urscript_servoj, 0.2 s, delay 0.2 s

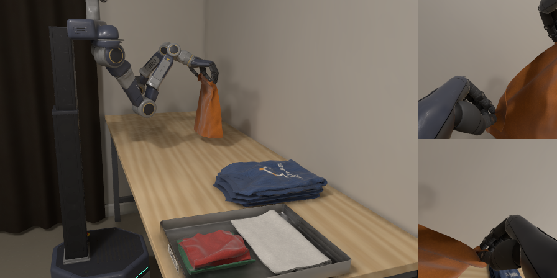R joints -27 39 8 107 -39 -87 19, 574 -150 355, 41 -16 -90, 84 -32 44, 0, tips 17 37 126, 21 55 127, 3 50 127, -13 47 121, -28 49 109. L joints 28 49 -45 106 29 -74 15, 581 86 356, 41 -17 -90, -83 34 -44, 0, tips 15 -36 125, 21 -49 125, 5 -47 124, -13 -47 122, -28 -49 109. Torso joints 681. Base. Camera -30 -1883 577, 31 91 -27, 95 -31 2
servoj([-0.4692, 0.6798, 0.1328, 1.8598, -0.6882, -1.5210, 0.3347]) # right
rq_move(254) # right
set_thumb([0.017, 0.037, 0.126]) # right
set_index([0.021, 0.055, 0.127]) # right
set_middle([0.003, 0.050, 0.127]) # right
set_ring([-0.013, 0.047, 0.121]) # right
set_little([-0.028, 0.049, 0.109]) # right
servoj([0.4892, 0.8546, -0.7831, 1.8584, 0.5064, -1.2834, 0.2672]) # left
rq_move(255) # left
set_thumb([0.015, -0.036, 0.125]) # left
set_index([0.021, -0.049, 0.125]) # left
set_middle([0.005, -0.047, 0.124]) # left
set_ring([-0.013, -0.047, 0.122]) # left
set_little([-0.028, -0.049, 0.109]) # left
set_torso([0.681])
set_base([0.000, 0.000, 0.0000])

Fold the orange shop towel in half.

servoj([-0.4280, 0.7656, 0.1304, 1.6030, -0.7499, -1.3634, 0.4641]) # right
rq_move(255) # right
set_thumb([0.016, 0.055, 0.120]) # right
set_index([0.021, 0.045, 0.124]) # right
set_middle([0.004, 0.044, 0.123]) # right
set_ring([-0.013, 0.047, 0.122]) # right
set_little([-0.028, 0.050, 0.109]) # right
servoj([0.4276, 0.9102, -0.7610, 1.6293, 0.5157, -1.1043, 0.2084]) # left
set_thumb([0.016, -0.050, 0.120]) # left
set_index([0.020, -0.042, 0.123]) # left
set_middle([0.005, -0.046, 0.124]) # left
set_base([0.000, 0.000, -0.0001])
